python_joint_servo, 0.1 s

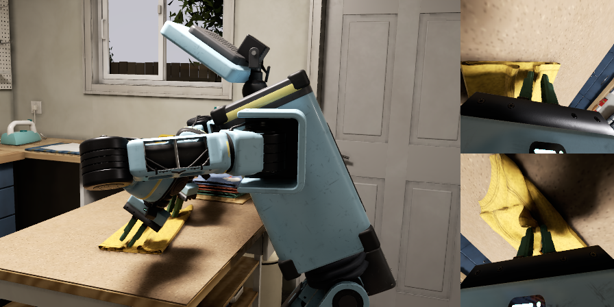R joints 111 34 -101 135 62 -97 42, 381 -147 874, 30 -17 -94, -81 47 -35, 16. L joints 115 34 -111 136 41 -87 21, 424 127 868, 55 2 -83, 83 3 55, 16. Torso joints 412. Base. Camera -34 1278 1291, 16 -98 -15, -99 -17 3
right.servo_j([1.933, 0.599, -1.761, 2.357, 1.075, -1.692, 0.727])
right.gripper.move(0.016)
left.servo_j([1.999, 0.601, -1.938, 2.372, 0.714, -1.513, 0.362])
left.gripper.move(0.016)
torso.move(0.412)
base.move(0.000, 0.000, 0.000)

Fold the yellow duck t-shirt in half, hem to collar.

right.servo_j([1.920, 0.618, -1.726, 2.349, 1.147, -1.652, 0.698])
left.servo_j([2.015, 0.621, -1.891, 2.343, 0.879, -1.461, 0.291])
